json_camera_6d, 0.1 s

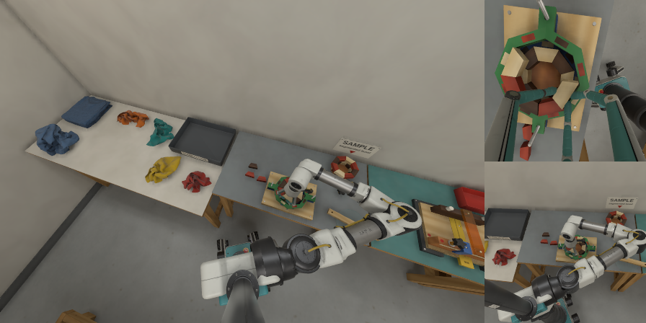R 260 212 976, 4 47 88, -66 68 -33, 25, tips 0 -25 200, 10 12 197, -10 12 197. Base. Camera 1045, -1 -50 -87
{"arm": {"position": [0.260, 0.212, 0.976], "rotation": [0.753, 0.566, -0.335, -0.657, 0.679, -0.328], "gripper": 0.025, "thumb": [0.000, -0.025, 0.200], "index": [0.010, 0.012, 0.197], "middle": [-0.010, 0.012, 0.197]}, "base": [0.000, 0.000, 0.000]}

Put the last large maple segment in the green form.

{"arm": {"position": [0.257, 0.219, 0.986], "rotation": [0.753, 0.567, -0.333, -0.656, 0.683, -0.321], "gripper": 0.010, "thumb": [0.000, -0.007, 0.195], "index": [0.004, 0.000, 0.194], "middle": [-0.005, 0.000, 0.194]}, "base": [0.000, 0.000, 0.000]}
